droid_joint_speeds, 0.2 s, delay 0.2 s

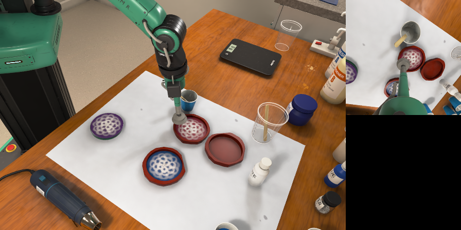R joints -66 47 13 67 1 44 79, 300 541 48, 6 15 -99, 23 96 16, 40. Torso joints 632. Camera 770 396 615, -64 17 -75, 19 98 6

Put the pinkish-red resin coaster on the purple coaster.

[0.01, 0.15, -0.05, -0.16, 0.03, 0.08, -0.06, 0.00, 0.000]
